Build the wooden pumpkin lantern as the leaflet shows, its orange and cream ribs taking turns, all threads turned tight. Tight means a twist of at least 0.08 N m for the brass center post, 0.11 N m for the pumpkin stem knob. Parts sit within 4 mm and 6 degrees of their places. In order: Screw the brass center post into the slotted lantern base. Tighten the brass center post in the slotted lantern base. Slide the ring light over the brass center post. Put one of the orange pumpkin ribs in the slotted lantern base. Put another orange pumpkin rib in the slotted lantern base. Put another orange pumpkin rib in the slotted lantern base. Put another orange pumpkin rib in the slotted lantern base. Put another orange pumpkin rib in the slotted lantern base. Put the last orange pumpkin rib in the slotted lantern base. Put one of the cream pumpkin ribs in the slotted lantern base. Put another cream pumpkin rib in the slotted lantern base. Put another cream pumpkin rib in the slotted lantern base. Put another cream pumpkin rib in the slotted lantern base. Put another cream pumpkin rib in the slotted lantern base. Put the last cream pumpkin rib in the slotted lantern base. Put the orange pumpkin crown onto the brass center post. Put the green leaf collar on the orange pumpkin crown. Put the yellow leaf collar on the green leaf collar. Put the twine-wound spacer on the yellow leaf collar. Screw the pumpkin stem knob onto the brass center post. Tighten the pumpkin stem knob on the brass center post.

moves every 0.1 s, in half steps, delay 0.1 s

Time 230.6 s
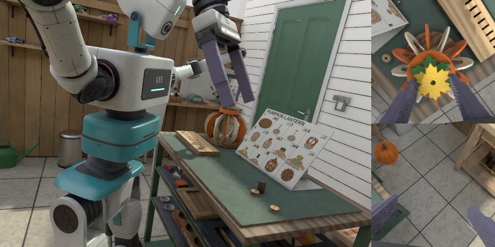C513 R528514385544587476451500413128e441475358 L570545634501600501401500512059e508509604

hold
hold
hold
hold
L506506504500502500500
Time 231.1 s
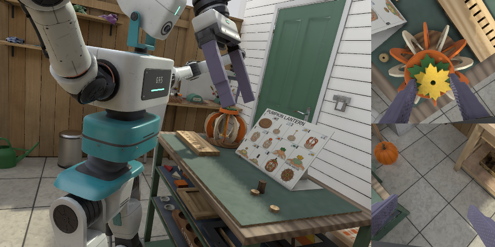C513 R528514385544587476451500413128e441475358 L570547634500600501401500512059e508510605

L512512505500504500500
L508512503
L504508500
L502514499
L500522500
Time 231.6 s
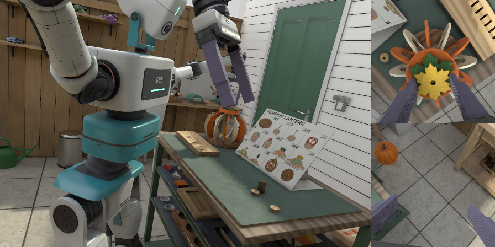C513 R528514385544587476451500413128e441475358 L572549635500600502401500514059e508510604

L500524500
L500518500
hold
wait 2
L500500500
L500496500
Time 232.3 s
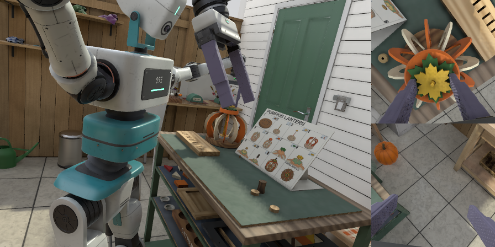C513 R528514385544587476451500413128e441475358 L572553634500600502401500514059e507512605

hold
L500498500
L500504500
L501510502
hold
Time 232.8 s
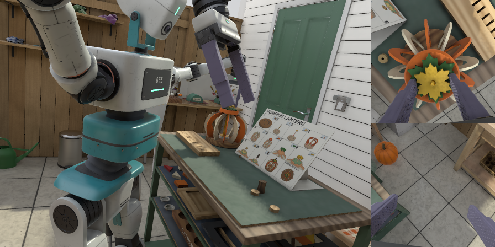C513 R528514385544587476451500413128e441475358 L572553634500600502401500514059e508512605

L500508500
hold
hold
L501500502
L501496502
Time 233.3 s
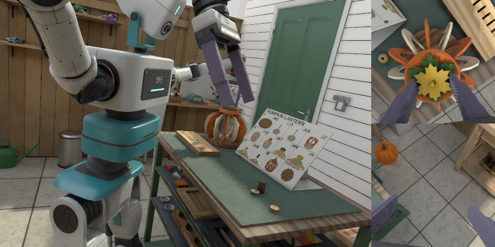C513 R528514385544587476451500413128e441475358 L572553634500600502401500514059e508512605

L502496499
L499500498
L500506500
L501510502
hold
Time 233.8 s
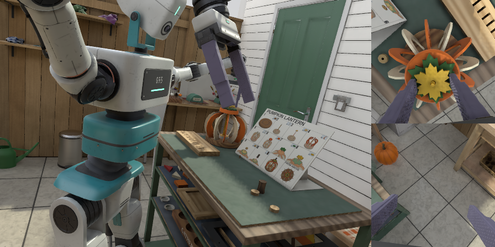C513 R528514385544587476451500413128e441475358 L572553634500600502401500514059e508512605

hold
hold
hold
L499508498
L499514498
L499512498
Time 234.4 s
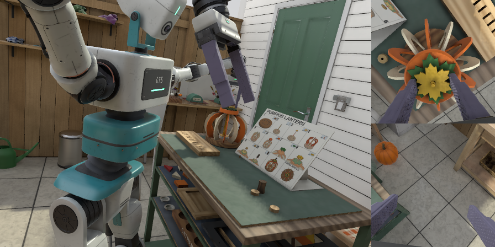C513 R528514385544587476451500413128e441475358 L572554634500600502401500514059e507513605

hold
L500502500
hold
L500502500500500500522
hold
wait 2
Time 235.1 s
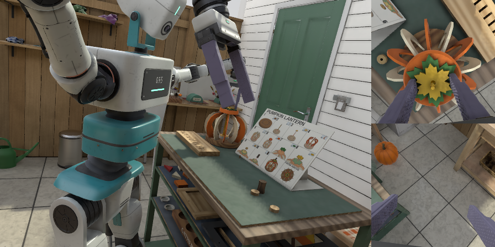C513 R528514385544587476451500413128e441475358 L572555634500600502401500514059e507514605

hold
hold
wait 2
L500482500
L500460500
L502446499e519472488
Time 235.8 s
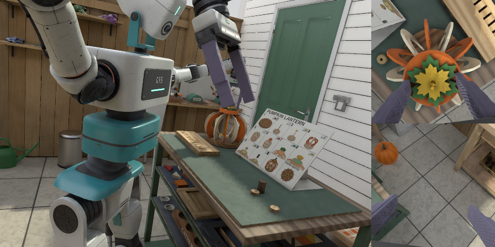C513 R528514385544587476451500413128e441475358 L572554634500600501401500514081e507513605

L504446494498500501480
L511458468492492502500
L522468437485482501500e514466484
L533480411482474500500e512472487
L541486394479468499500
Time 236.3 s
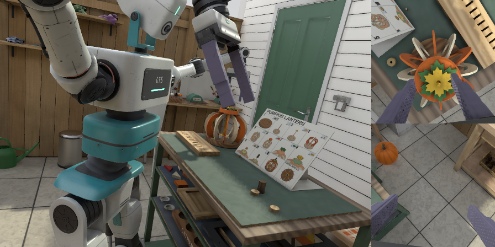C513 R528514385544587475451500413128e441475358 L575542627500600495400500507061e512505601

L545494385479466499500
L549500381479464497500
L550502378478464496500
L548502379478464493500
L548504383478464493500
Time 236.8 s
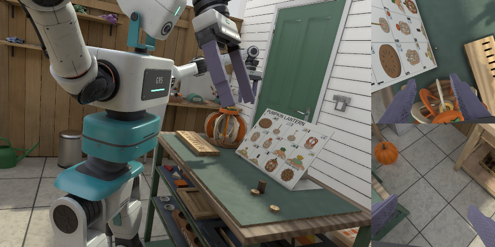C513 R528514385544587475451500413128e441475358 L587540596506597478403500475061e515504600

L549506388478466491500e497508504
L545506399478470489500e492506506
L541504408480472488500
L534502422481476489500
L528502441483482488500
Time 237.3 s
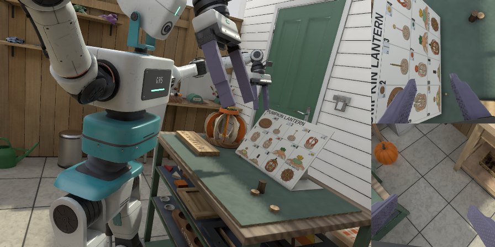C513 R528514385544587475451500413128e441475358 L600542567522591465415501447061e515506600

L517502467489490492500
hold
hold
hold
B499500499
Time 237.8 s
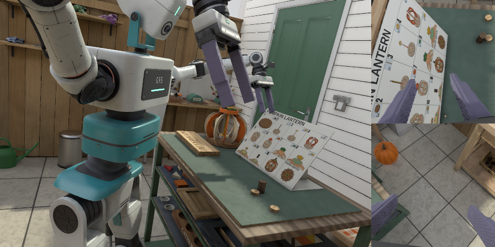C513 R528514385544587476451500413128e441475358 L603542559530587461420501440061e514508601

B497500496
B493500492
B489500488
B485500484
B481500480
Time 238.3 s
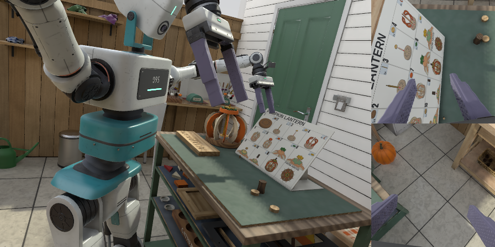C513 R522514384543587474449500414128e436475359 L602542556529587460418500442061e514508600

L499498498 B477501476
R497500499 L499498498 B474501472
B471501468
B467501464
B464501460
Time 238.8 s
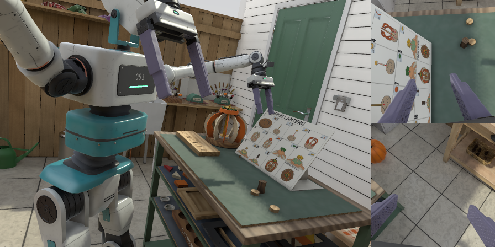C513 R498514382540587470440500420128e411475365 L596542544524587457413500451061e513508598

B461502456
L500500500 B457502453
B454502450
R498498501 B451502447
B449503444
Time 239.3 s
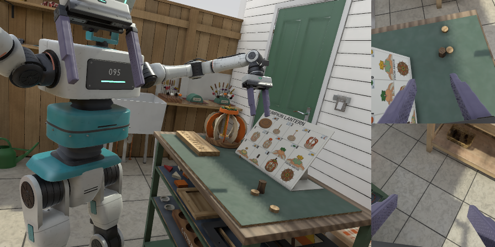C513 R458514383534587463427500432128e371475382 L584542525516587454405500468061e512507593

L500500500 B446503441
L500500500 B443503438
R498500501 B441503435
B439504433
B436504431
